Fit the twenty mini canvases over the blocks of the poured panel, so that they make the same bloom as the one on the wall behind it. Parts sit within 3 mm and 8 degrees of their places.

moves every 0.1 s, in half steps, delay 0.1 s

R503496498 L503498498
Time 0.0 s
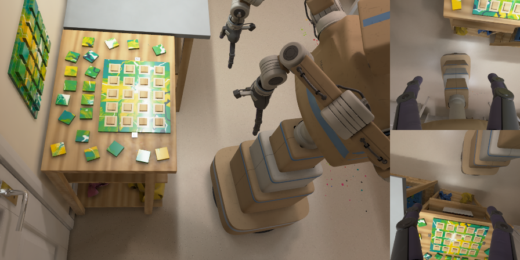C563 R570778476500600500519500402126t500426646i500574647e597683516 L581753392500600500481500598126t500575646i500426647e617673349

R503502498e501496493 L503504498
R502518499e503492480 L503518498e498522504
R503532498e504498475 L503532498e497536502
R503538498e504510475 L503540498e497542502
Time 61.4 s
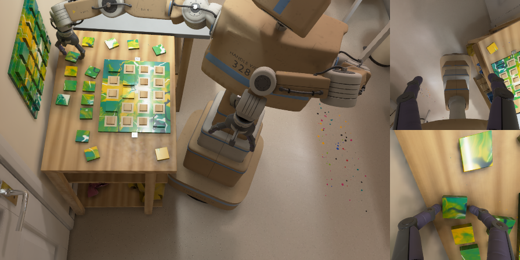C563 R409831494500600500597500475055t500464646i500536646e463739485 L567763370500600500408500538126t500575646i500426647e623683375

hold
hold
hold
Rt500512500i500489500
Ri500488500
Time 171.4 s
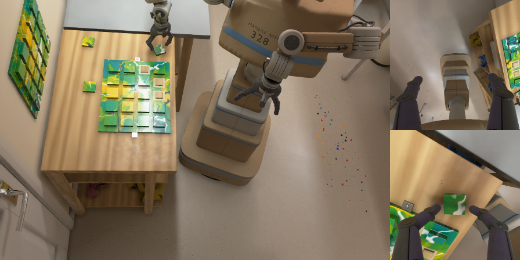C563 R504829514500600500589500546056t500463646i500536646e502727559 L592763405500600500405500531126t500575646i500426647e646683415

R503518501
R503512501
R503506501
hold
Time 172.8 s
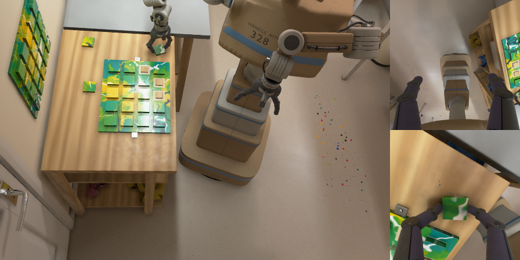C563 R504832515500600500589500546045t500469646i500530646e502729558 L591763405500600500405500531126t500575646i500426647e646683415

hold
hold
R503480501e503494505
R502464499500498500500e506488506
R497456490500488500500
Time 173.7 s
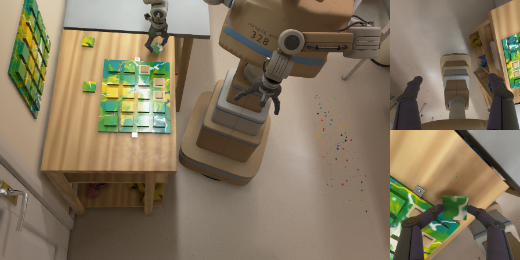C563 R500823506500600500568500573045t500469646i500531646e495726551 L592763405500600500405500531126t500575646i500426647e646683415

R461494419501412502500
R464496424501416502500
R468498431500422500500
R476502449498442501500
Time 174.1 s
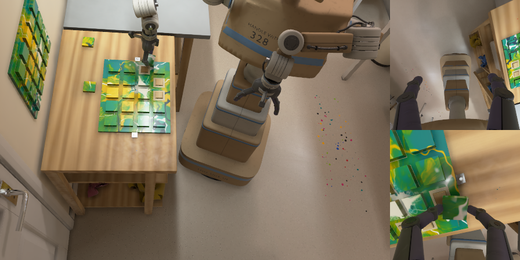C563 R492822491500600501519499598045t500469646i500531646e486727538 L591763405500600500405500531126t500575646i500426647e646683415

R486508467498464501500
R495510487498484501500
R499508498
R501504502
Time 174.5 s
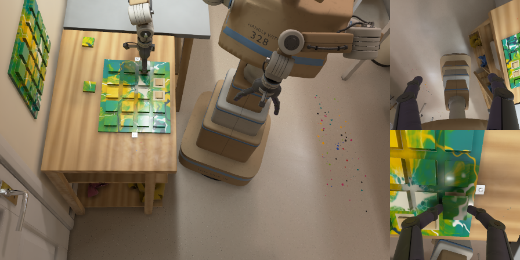C563 R489825484500600500495500600045t500469646i500531646e482728530 L591763405500600500405500531126t500575646i500426647e646683415

hold
hold
hold
R503506501
R503514501
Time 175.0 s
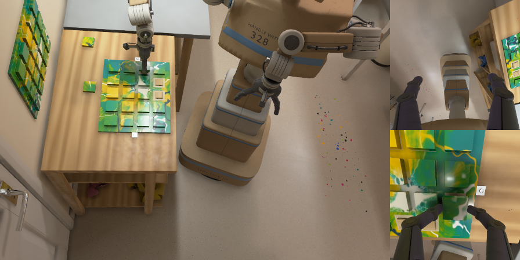C563 R489825484500600500495500600045t500469646i500531646e482728530 L592763405500600500405500531126t500575646i500426647e646683415

R501516502
R501514502501500502500
R503510501
R503504501
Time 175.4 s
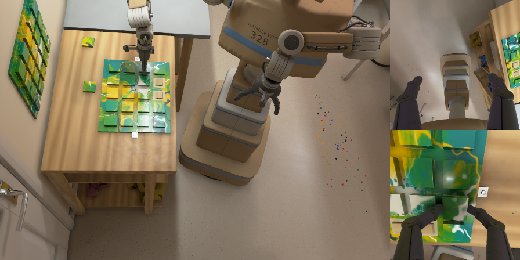C563 R489830484500600500495500600045t500469646i500531646e481729527 L591763405500600500405500531126t500575646i500426647e646683415

hold
hold
R503496501
hold
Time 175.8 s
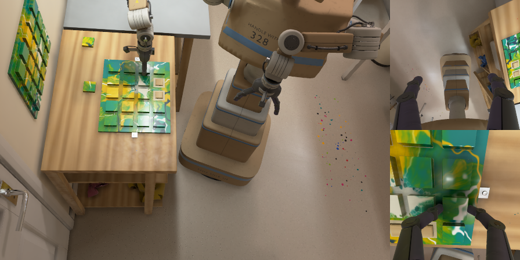C563 R489830484500600500495500600045t500469646i500530646e481729527 L591763405500600500405500531126t500575646i500426647e646683415

Rt500509498i500487497
Rt500503499i500496499
Rt500499500i500501500
Rt500497500i500503500
Rt500497500i500503500
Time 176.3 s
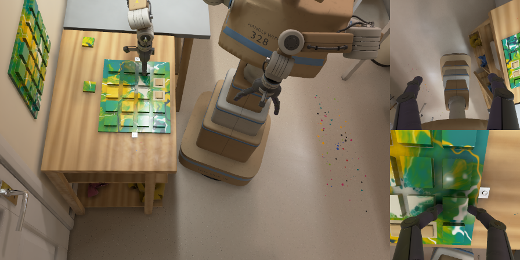C563 R489830484500600500495500600048t500468646i500532646e481729527 L591763405500600500405500531126t500575646i500426647e646683415

hold
R503494501i500501500
R503482501t500497500
R501470502
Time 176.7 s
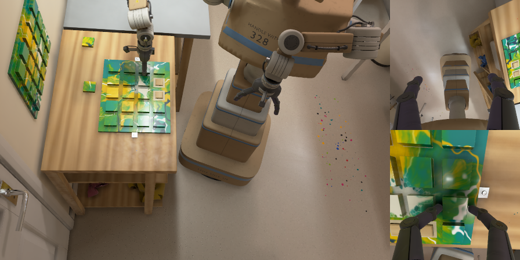C563 R489830485500600500495500600051t500467646i500534646e481729528 L591763405500600500405500531126t500575646i500426647e646683415

R489462509500510500500
R469462518500524500500e514500533 Le494502501
R438476533500544500500
R413490545500562500500t500501500
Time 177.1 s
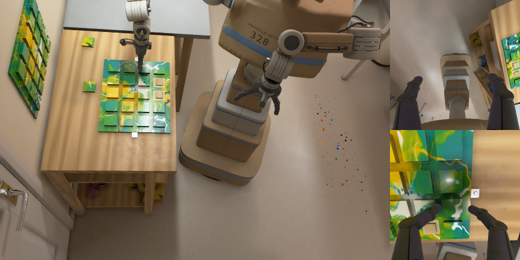C563 R481822488500600500514500599053t500464646i500534646e484728535 L592763405500600500405500531126t500575646i500426647e646683415

R400496554500574500500
R392496557500580500500
R388498558501582502500e496506493
R390496558501580502500e486508480
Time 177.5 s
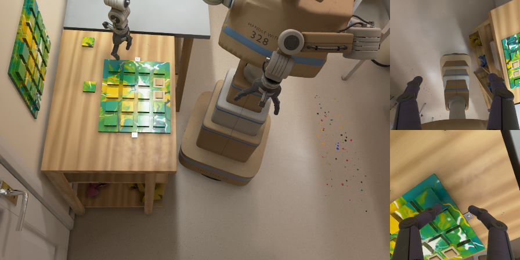C563 R461822498501600500559500580053t500465646i500534646e486728538 L591763405500600500405500531126t500575646i500426647e646683415

R390496558501580502500e483508461
R390498558502580503500
R402498551502572503500
R415498545503562501500
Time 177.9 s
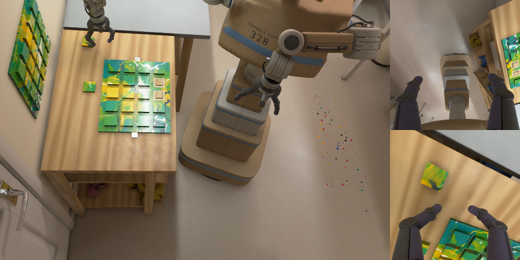C563 R438823510501600499594499534052t500465646i500534646e483729531 L591763405500600500405500531126t500575646i500426647e647683415

R428500536502552503500
R447506523501536506500
R473514513502518503500
R492516507
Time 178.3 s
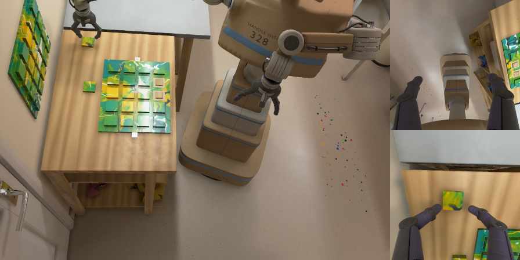C563 R423825517500600500600500500052t500465646i500534646e478736511 L591763405500600500405500531126t500575646i500426647e647683415

R503510501501502502500
R504502500
hold
R505496502
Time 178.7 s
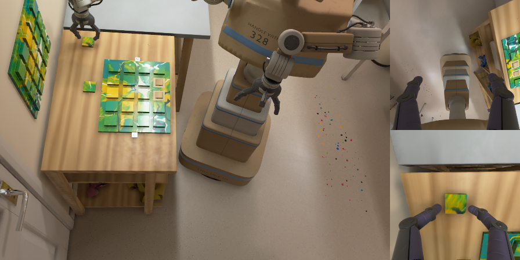C563 R423827517500600500600500499052t500465646i500534646e478737510 L591763405500600500405500531126t500575646i500426647e647683415

Rt500499500i500501500
R505502502t500498500i500502500
R507514501
R506520499
R506518499
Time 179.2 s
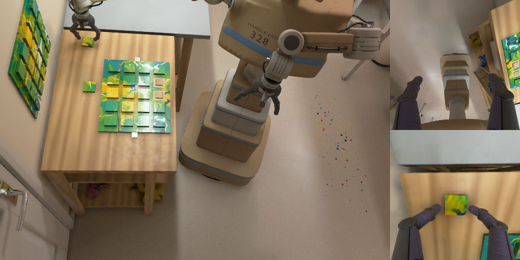C563 R423829517500600500600500499055t500464646i500535646e478738510 L591763405500600500405500531126t500575646i500426647e647683415

R506512499
R505504502
R505500502
hold
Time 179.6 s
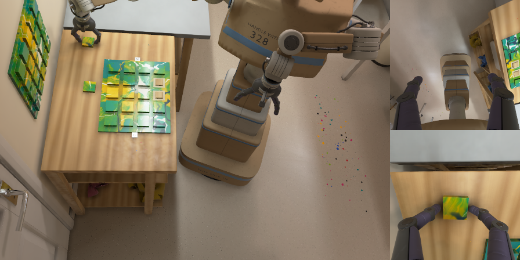C563 R423832517500600500600500499056t500463646i500536646e479740510 L591763405500600500405500531126t500575646i500426647e647683415

hold
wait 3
R507494501
Ri500501501
hold
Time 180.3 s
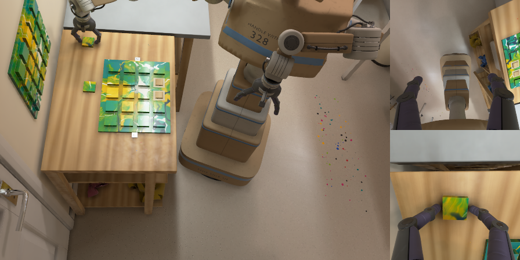C563 R423832517500600500600500499056t500463646i500536646e479740510 L591763405500600500405500531126t500575646i500426647e647683415

hold
Rt500507500i500493500
Rt500512500i500488499
Rt500511500i500487499
Rt500502500i500495499
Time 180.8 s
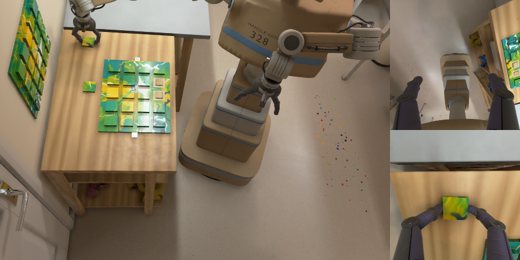C563 R423832517500600500600500499046t500470646i500532647e479740510 L591763405500600500405500531126t500575646i500426647e647683415

Rt500505498i500488497
Rt500510497i500482495
Ri500484496
Rt500513497i500483496
hold
Rt500512497
hold
R505492502
R505478502
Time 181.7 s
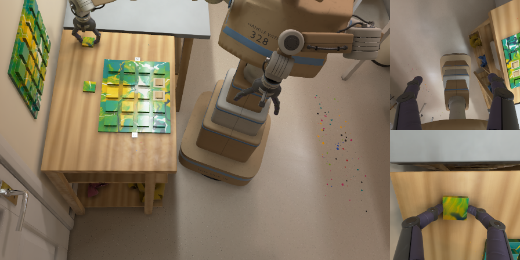C563 R423832517500600500600500499045t500470646i500531646e479740510 L591763405500600500405500531126t500575646i500426647e647683415

R508462498
R521454488500492500500
R540456477500482500500
R566470458499468498500
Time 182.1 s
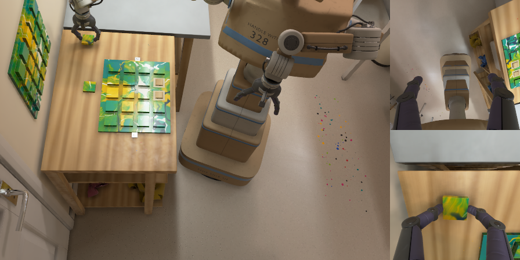C563 R425825515500600500600500503045t500470646i500531646e479732517 L591763405500600500405500531126t500575646i500426647e647683415

R585480443499458498500
R596486430500448500500
R605492422500442500500
R608498418501442497500
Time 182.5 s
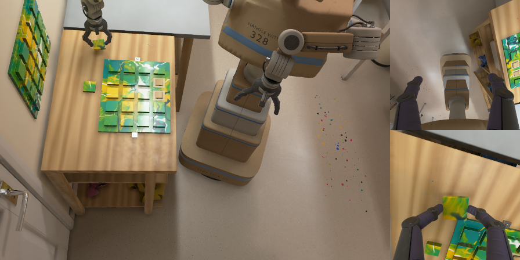C563 R443822502499600500593501536045t500470646i500531646e483728532 L592763406500600500405500531126t500575646i500426647e647683415

R609498420501442497500
R611498419499442498500
R612500418498442497500
R614500417500440496500
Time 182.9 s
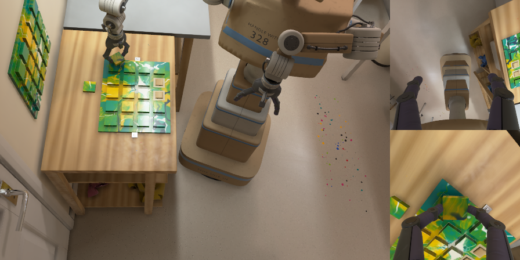C563 R465822484498600500570501572045t500470646i500531646e482728528 L591763405500600500405500531126t500575646i500426647e646683415

R611498419501442497500
R612500421501442497500
R611500419501442497500e482504395
R607498421501444497500e490498384
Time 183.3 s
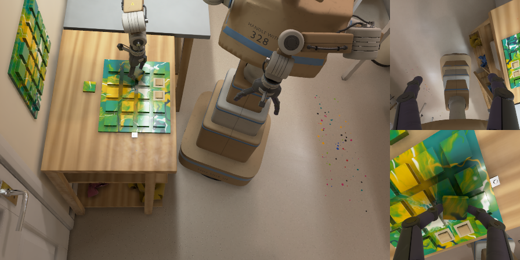C563 R488822467499600500533500594045t500470646i500531646e478730510 L591763405500600500405500531126t500575646i500426647e646683415

R598496429499448498500e501498387
R574502449499460498500e506506416
R550506467499474498500
R524510486499488498500
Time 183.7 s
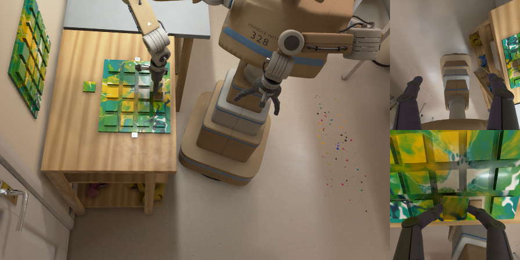C563 R505823453499600500500500600045t500470646i500531646e478730491 L592763405500600500405500531126t500575646i500426647e646683415

R510510497
R503506501500500500500
R503500501500500500500
hold
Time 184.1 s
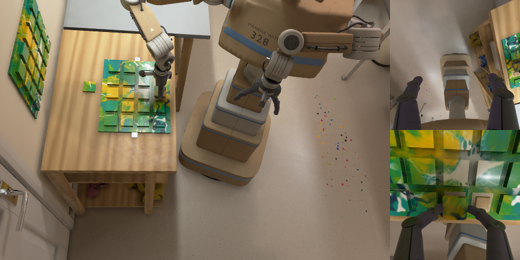C563 R507825452500600500496500600045t500470646i500531646e479731489 L591763406500600500405500531126t500575646i500426647e646683415

R501496502
hold
R501504502
R502514499
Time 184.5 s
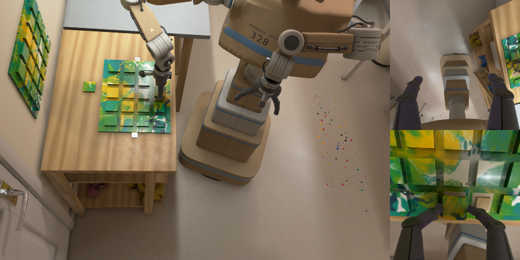C563 R507825452500600500496500600045t500470646i500531646e479731489 L592763405500600500405500531126t500575646i500426647e646683415

R502516499
R503514501
R504510502
R504504502
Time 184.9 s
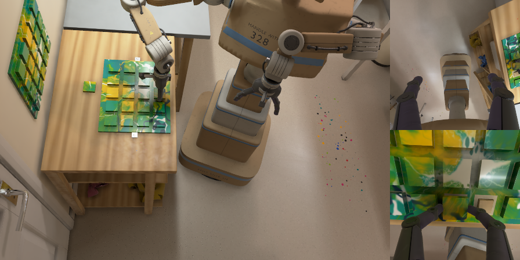C563 R507829452500600500496500600045t500470646i500531646e479733489 L591763405500600500405500531126t500575646i500426647e646683415

R503500501
hold
hold
Rt500510497i500486497
Rt500504499i500495499
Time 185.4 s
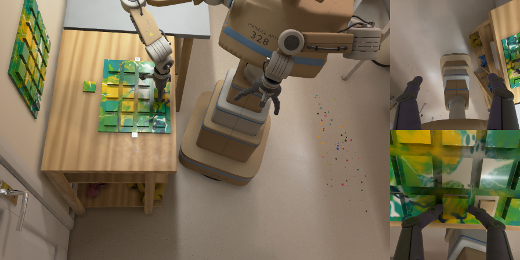C563 R507830452500600500496500600045t500470646i500531647e479733488 L591763405500600500405500531126t500575646i500426647e646683415

Rt500499500i500501500
Rt500497500i500503500
Rt500497500
hold
R503496501t500498500i500501500
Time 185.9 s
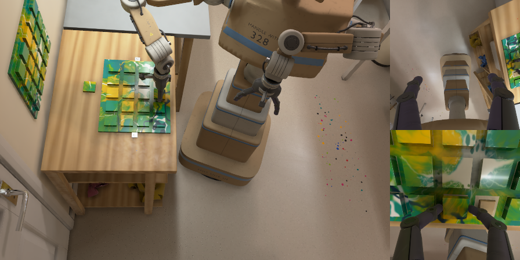C563 R507830452500600500496500600050t500468646i500534647e479733488 L591763405500600500405500531126t500575646i500426647e646683415

R503484501t500498500
R500470500t500497500
R488462502
R468462504
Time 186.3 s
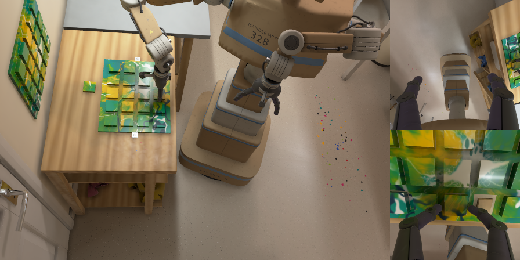C563 R507826452500600500496500600053t500465646i500534647e479732489 L592763405500600500405500531126t500575646i500426647e646683415

R435474507
R404488508
R384496510500502500500
R378498512501502502500
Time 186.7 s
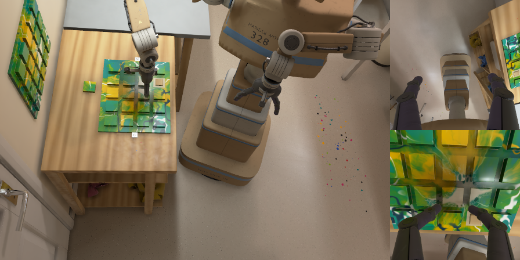C563 R487822453501600500497500600053t500465646i500535647e477729500 L591763405500600500405500531126t500575646i500426647e646683415

R375496511
R375496511499502503500
R371496511e501496477
R375498511e503498452
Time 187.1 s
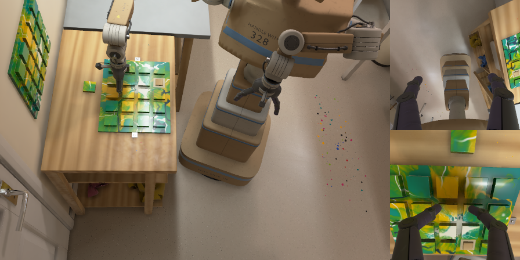C563 R463822455501600500498500600053t500465646i500535647e477729502 L591763405500600500405500531126t500575646i500426647e646683415

R386496509501502502500
R397498510
R419502507e525528401
R444510506500500504500e528544408
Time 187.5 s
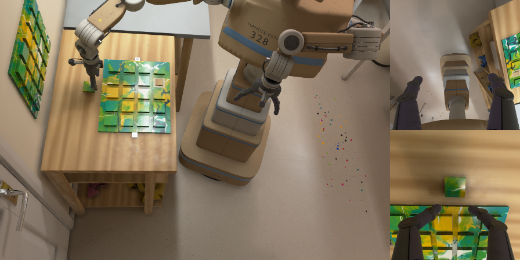C563 R439823457502600500499500600053t500465646i500535647e479731488 L591763405500600500405500531126t500575646i500426647e647683415

R466510501e531548432
R490514499e519538464
R503510501e509522488
R506504503e504510495
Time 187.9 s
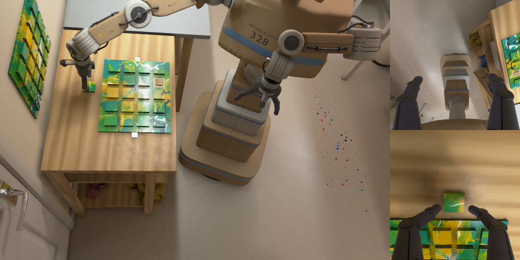C563 R432826458501600500499500600053t500465646i500535647e484739475 L591763405500600500405500531126t500575646i500426647e647683415

Re502504496
hold
hold
hold
hold
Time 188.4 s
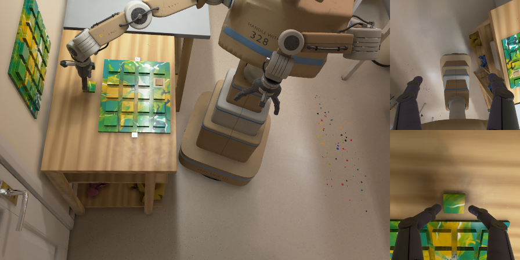C563 R432827457501600500499500600053t500465646i500535647e484739475 L591763405500600500405500531126t500575646i500426647e647683415

R507494505
hold
hold
R506498503t500499500i500502500
R508508502t500498500
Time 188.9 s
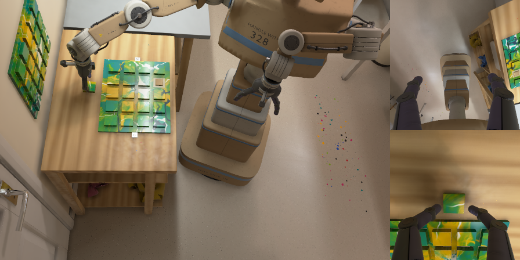C563 R432826458501600500499500600053t500465646i500535647e484739475 L591763405500600500405500531126t500575646i500426647e647683415

R510516501501498502500
R510520501
R507516501498498501500
R506510503
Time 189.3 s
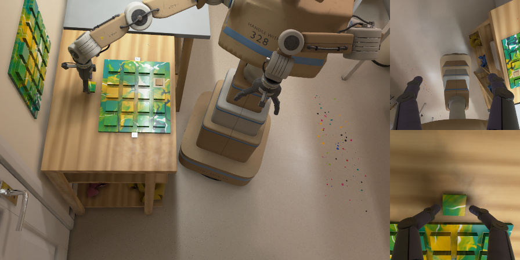C563 R433830457500600500498500600057t500463646i500536646e485741475 L591763405500600500405500531126t500575646i500426647e647683415

R505504504
hold
hold
hold
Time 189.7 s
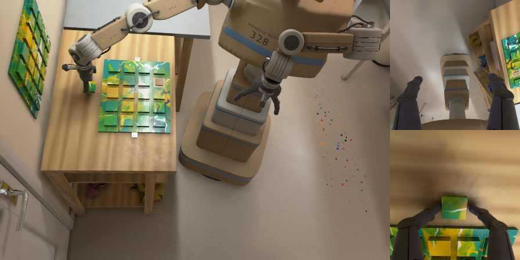C563 R432832457500600500498500600057t500463646i500536646e485743475 L591763405500600500405500531126t500575646i500426647e647683415

Rt500512500i500488500
hold
Rt500511500i500489500
Rt500501499i500495498
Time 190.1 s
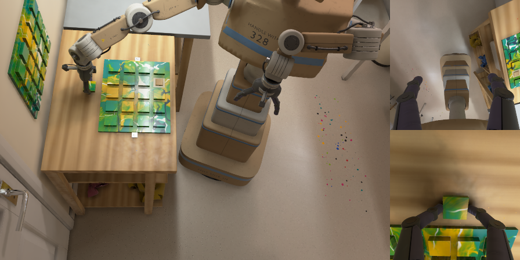C563 R432832457500600500498500600046t500470647i500532648e485743475 L591763405500600500405500531126t500575646i500426647e647683415

R506496503t500505498i500488497
Rt500509497i500483495
Ri500485496
Rt500512497i500483496
hold
Rt500512497
hold
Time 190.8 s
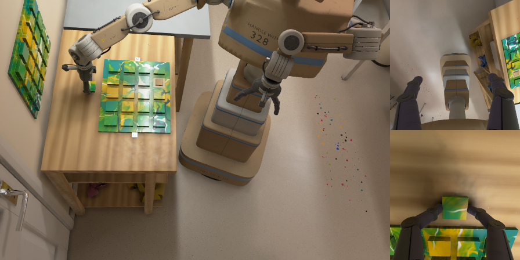C563 R432832457500600500498500600045t500469646i500530646e485743475 L591763405500600500405500531126t500575646i500426647e647683415

R506486503
R506470503
R516460505500508500500
R534458508500518500500
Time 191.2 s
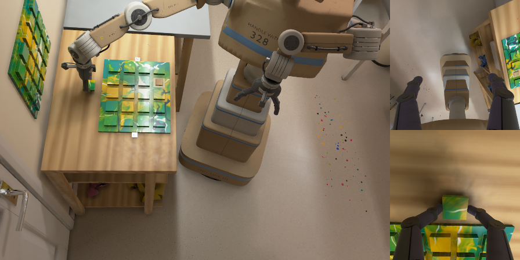C563 R433828457500600500500500600045t500469646i500530646e483738477 L591763405500600500405500531126t500575646i500426647e647683415

R558466513501528497500
R575472515502538499500
R586480514500546500500
R603488515500558500500
